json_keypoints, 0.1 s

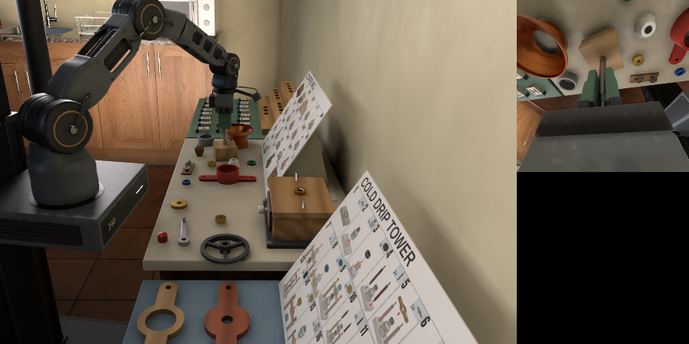R 338 472 114, 1 0 -100, 14 -99 0, 12. Base. Camera 574 -840 547, -9 91 -41, 99 11 3
{"arm": {"points": [337.4, 472.2, 233.6, 335.9, 487.7, 113.5, 340.3, 456.5, 113.6]}, "base": [0.0, 0.0, 0.000]}

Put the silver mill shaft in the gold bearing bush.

{"arm": {"points": [337.3, 472.4, 244.4, 336.7, 482.3, 124.4, 339.5, 462.3, 124.4]}, "base": [0.1, 0.0, 0.000]}
